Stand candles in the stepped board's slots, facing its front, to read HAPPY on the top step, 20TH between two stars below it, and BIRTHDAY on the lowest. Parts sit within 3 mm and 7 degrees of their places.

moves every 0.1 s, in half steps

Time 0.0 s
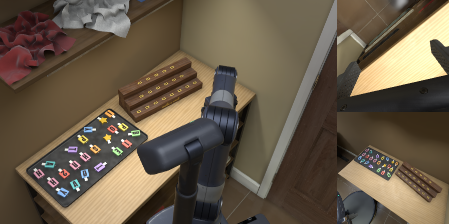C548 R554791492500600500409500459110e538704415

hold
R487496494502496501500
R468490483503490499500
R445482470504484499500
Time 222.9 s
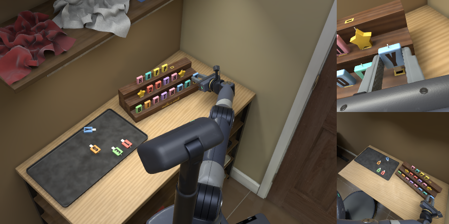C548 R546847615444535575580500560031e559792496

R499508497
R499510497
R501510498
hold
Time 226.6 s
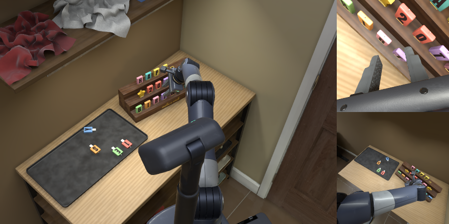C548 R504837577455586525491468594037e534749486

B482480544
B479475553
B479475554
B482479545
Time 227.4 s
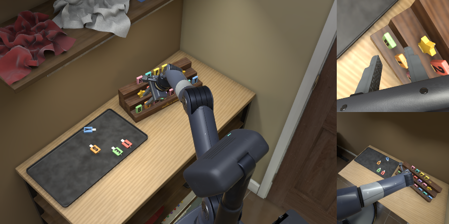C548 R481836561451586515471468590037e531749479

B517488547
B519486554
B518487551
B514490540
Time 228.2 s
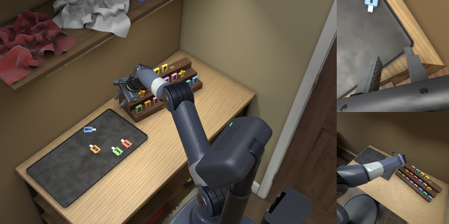C548 R452836556449586506455468583037e514749483

hold
hold
hold
R496486494508492494500
R487474489517484487525
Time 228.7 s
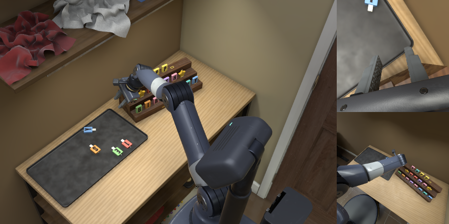C548 R451835556450587507453467582037e513748483

R471478479522474480500
R457494472526466473500
R444510466530460468500
R438520459533456467500
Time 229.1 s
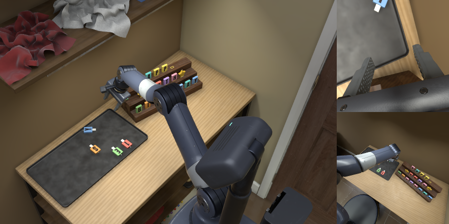C548 R442834550465593513428465560062e505747477

R437530457531454466500
R436536459531456466500
R438546459531456466500
R441550463528458467500
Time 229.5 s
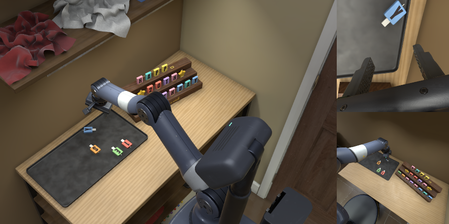C548 R428842542483595526406477524062e491752470

R450552468525462471500
R459548473523466476500
R471544479517474481500
R483536488512482485500
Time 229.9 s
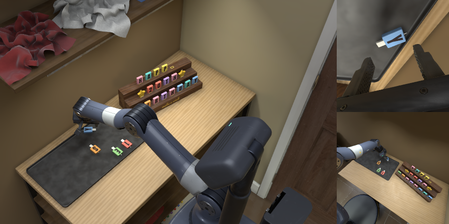C548 R418853536493592539400494497062e481762465

R493526495508488490500
R497514497506494496500
R503506499503498499500
hold
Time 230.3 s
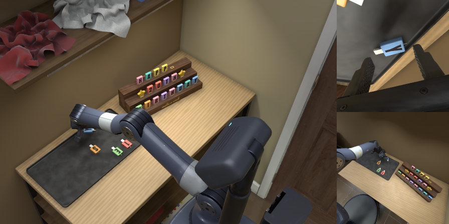C548 R417858535496591542400500490062e479765464

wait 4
R502498501
hold
hold
R509514505
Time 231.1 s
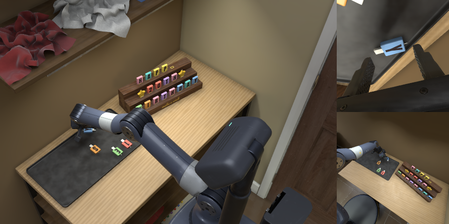C548 R417858535496591542400500490062e479765465

R515528512498502499500
R514530509
R506522502
R501520498
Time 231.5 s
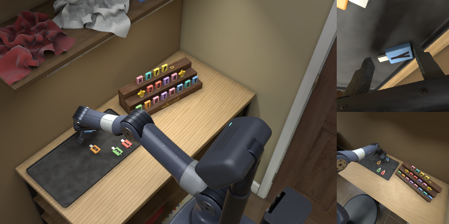C548 R419864537496591541400500491062e479769466

R501518498
R501512498
R502504501500500500496
R502500501
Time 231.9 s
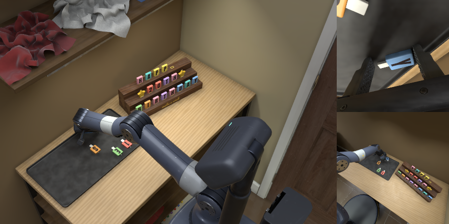C548 R419867537497591541400500491058e478771467

R502498501500500500496
R503498499500500500496
hold
R501498498500500500496
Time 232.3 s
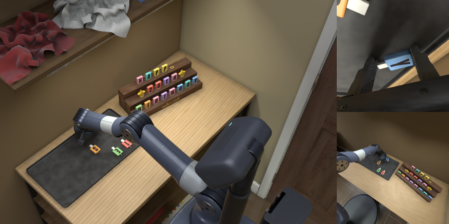C548 R419867537497591541400500492051e478771467

R500498500
R502498501502500501496
hold
R503498499500500500496
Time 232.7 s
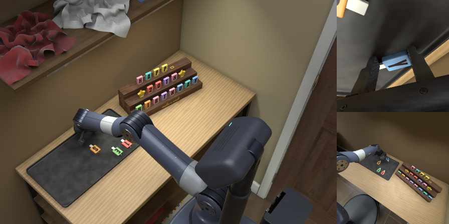C548 R419867537497591542400500491043e478771467

hold
R502498501500500500496
hold
R503498499500500500496
hold
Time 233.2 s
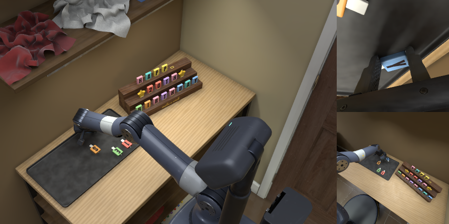C548 R419867537497591542400500492040e478771467

hold
R500498500500496500500
R501496503500476500500
R503494503500452500500
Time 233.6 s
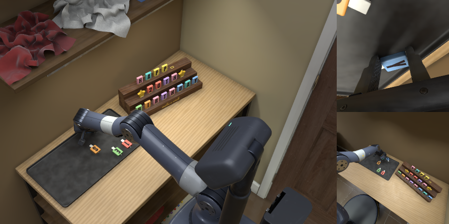C548 R419867537494591541401501484040e479770467

R505496504499442502500
R505498504499442502500
R504498501498442499500
R504498501498442499500
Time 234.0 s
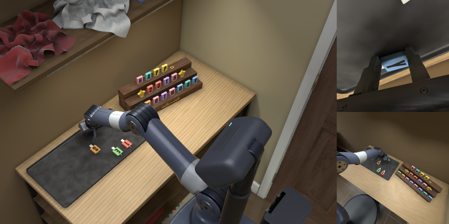C548 R419866538477591534417500444040e484764470

R506498502500440500500
R506498500500440500500
R506498500500440500500
R506500500499440502500
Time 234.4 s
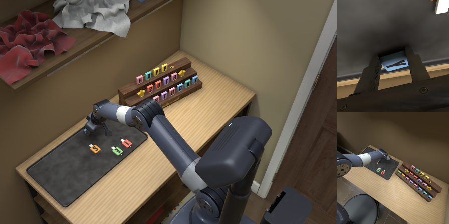C548 R420866538464591521449500414040e489764475

R509500499499440502500
R507498498500442500500
R507500498500448500500
R507504498500458500510
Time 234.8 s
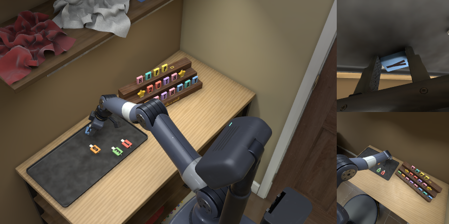C548 R421866538458591504489499401040e492769480

R504502499500476500504
R503500499
hold
R501496498
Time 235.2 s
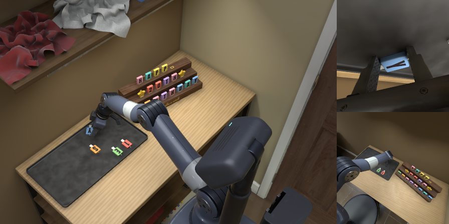C548 R422867538458591500500499400044e492771481

R503486499
R503472499500502500500
R500464500499512497500
R500462500496526494496
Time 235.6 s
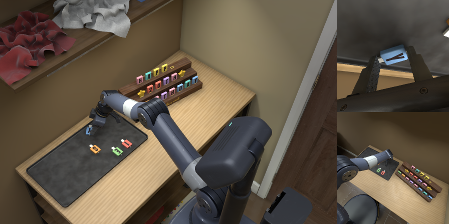C548 R422862538459591501496499400044e493767480

R498462499493540491500
R498464499489552488496
R496468499492564487500
R496476499494570487500
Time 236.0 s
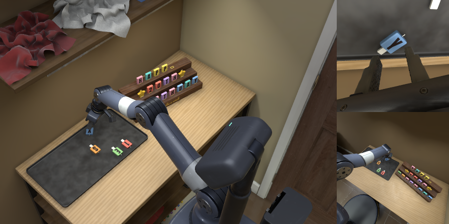C548 R421855538468595508459494409038e491763476

R494484498496574488500
R496492501499576491500
R496500499502578494500
R496506499505576498500
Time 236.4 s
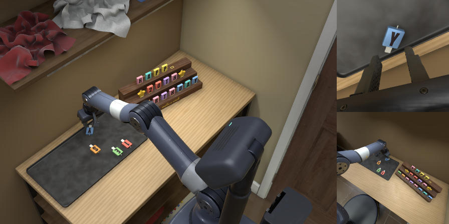C548 R420853538484596521416498445038e486764472

R496514499509568499500
R498520499511560499500
R498524499510550501500
R500526500508538503500
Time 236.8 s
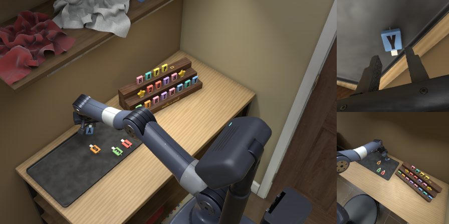C548 R419857538497595532401500488038e481769469

R501520498506524502500
R503512499502512501500
R502504501502506501500
hold
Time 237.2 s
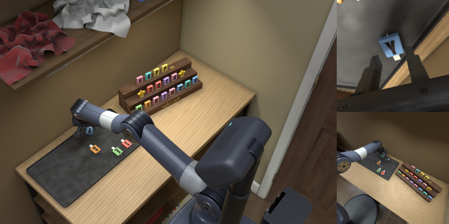C548 R419861538500594534400500500038e479772468

hold
hold
R503512499498496499500
R502524501498494499500
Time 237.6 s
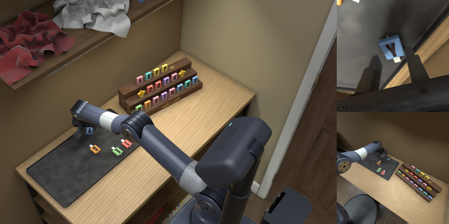C548 R419863538500594534400500499038e479773468

R502526501
R500520500
R501514498
R503506499500498500496
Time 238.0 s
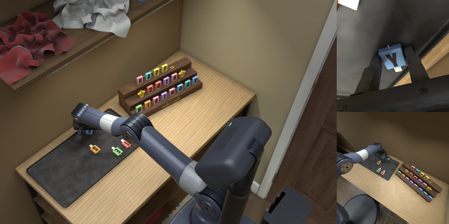C548 R418867538499594534400500498036e478777469

hold
R503498499500500500496
hold
R502498501500500500496
hold
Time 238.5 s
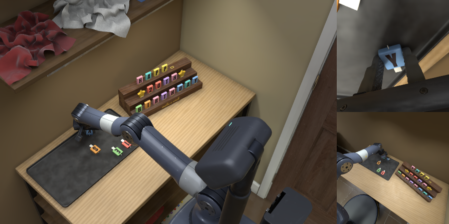C548 R419867538499594534400500497031e478776469

R502496501
R503486499
R503470499499502502500
R506456502497506508500
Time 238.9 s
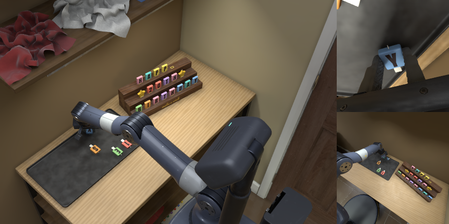C548 R419864538499594534400500498031e479774469

R513448506495512513500
R526436517491520520500
R540428526487528525500
R556424539483536530500
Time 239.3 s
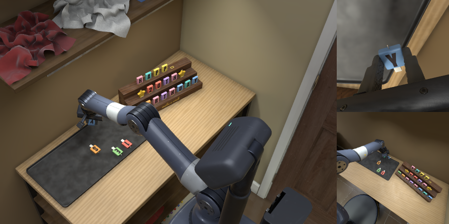C548 R424851542490595529402486513031e486762471

R570424548482542534500
R578430555481546536500
R582440558482546534500
R585446561484548535500
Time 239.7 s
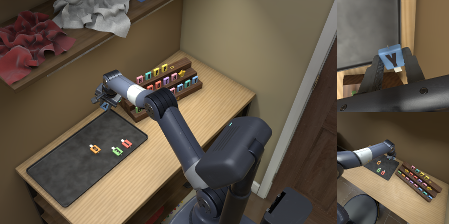C548 R440836553474594522418466547031e501749476

R588450564486550535500
R590454565488550536500
R593456568487550538500
R592460570487550538500
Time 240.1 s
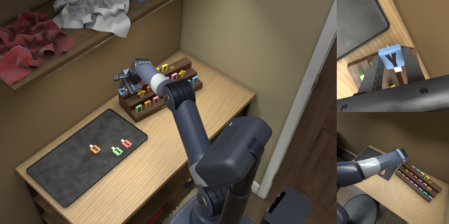C548 R459826567458587526454455576031e516743481

R593464573489550538500
R597466576490552541500
R597470576490552541500
R598474578490552541500
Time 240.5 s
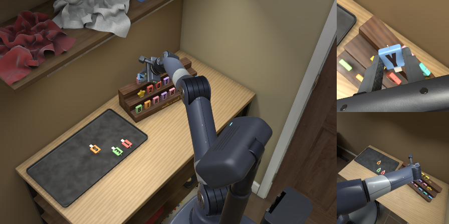C548 R480819584446575538501455589031e530743485

R597478580491550544500
R598484585493550546500
R597490587494550547500
R592500589496550549500
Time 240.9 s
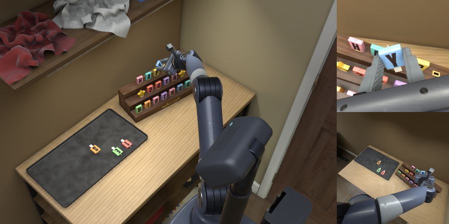C548 R501816602441558556547469582031e541749491

R583510590498546550500
R565522582497538546500
R542530568499530540500
R520534547500522530500
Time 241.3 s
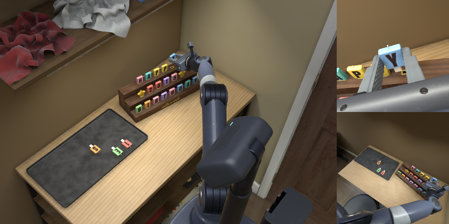C548 R516820620443540572576493564031e548766499

R503532528500512519500
R495522515501506511500
R495512507
hold
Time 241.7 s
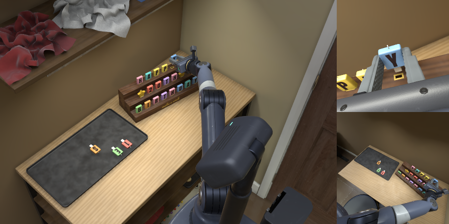C548 R517826625444534575580501559031e548775502

R499498497500500500500
hold
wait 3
R498498495
hold
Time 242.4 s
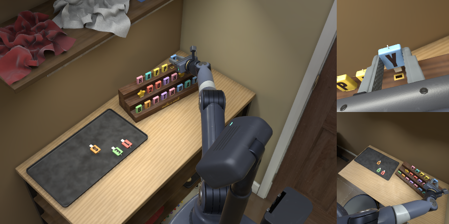C548 R516826625444534575580501559031e548775502

R497496497
hold
hold
R501506496
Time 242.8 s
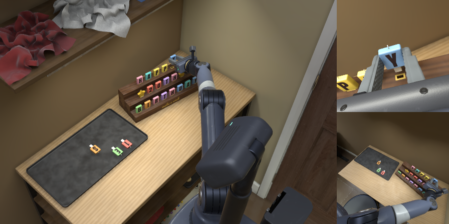C548 R516826624444534575580501559031e548774502

R500516494
R499516496
R499510497
R499508497
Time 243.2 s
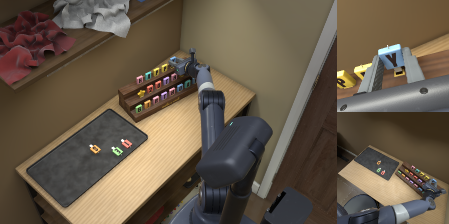C548 R516829624444534575580501559031e548776502

R501508498
R501508498
R501508498
R501504498
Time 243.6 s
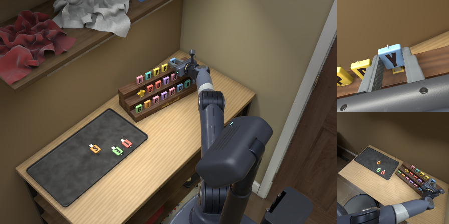C548 R516832624444534575580501559031e548778502

hold
hold
R501498496
hold
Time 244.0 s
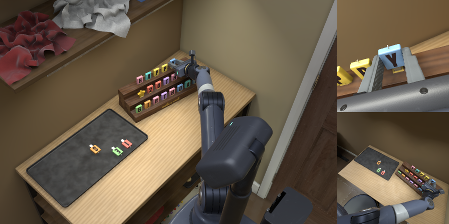C548 R516832624444534575580501559031e548778502

hold
R501506498
R501512498
R501512498
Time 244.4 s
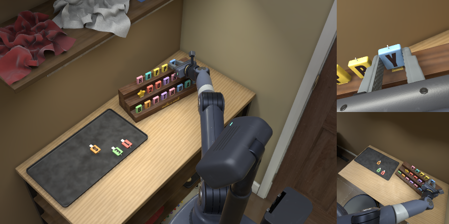C548 R516834624444534575580501559031e548779503

R501506498500502500510
R501502498500500500506
hold
hold
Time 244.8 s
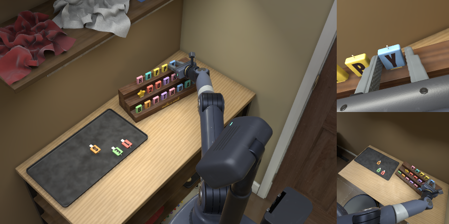C548 R516835624444535575580501559037e548780503

R502496494
R506490487
R514480479
R521472471501496496500
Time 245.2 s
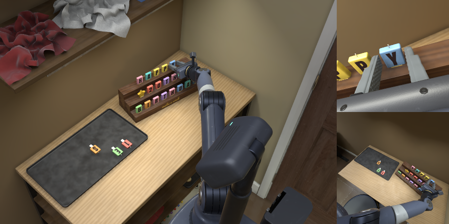C548 R517833622444535575580501559037e549775502

R526468467503490491528
R537458454505482485500
R546450440509474480500
R558438425515468476500
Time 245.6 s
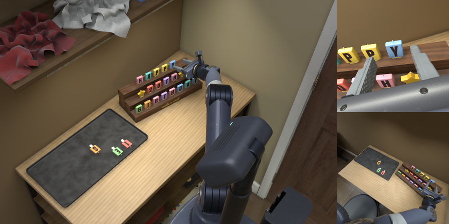C548 R525825613439538570572490569059e554762498

R565432417518464472500
R568428414520464473500
R567432415519466475500
R564436420517470481500
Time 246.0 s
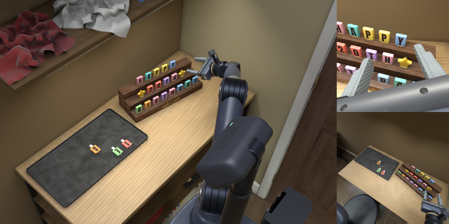C548 R539810595431541559549467581065e564746488

R555444428513478486500
R542456445507490492500
R531466458501498496500
R520478473
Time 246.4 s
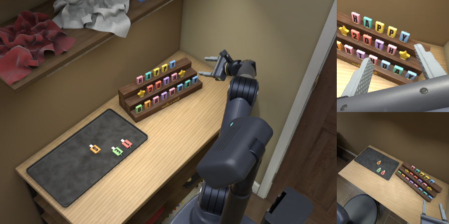C548 R549801582428543555539459582065e568736479

R512486483500502500500
hold
hold
hold
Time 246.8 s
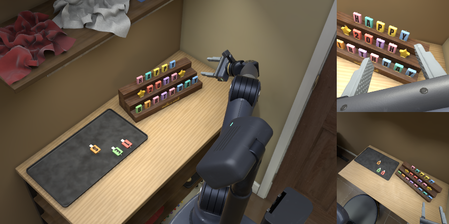C548 R550799580429543556540459582065e568734477

hold
hold
hold
hold
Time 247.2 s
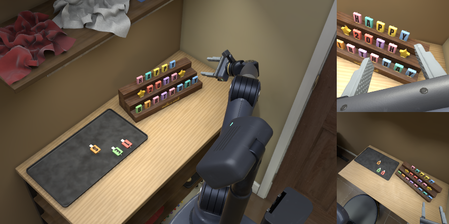C548 R550799580429543556540459582065e568734477

hold
hold
hold
hold
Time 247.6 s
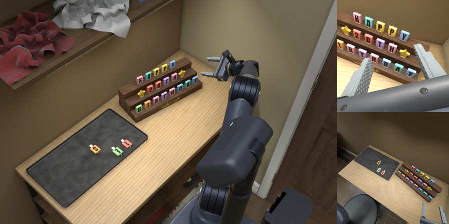C548 R550799580429543556540459582065e568734477

done
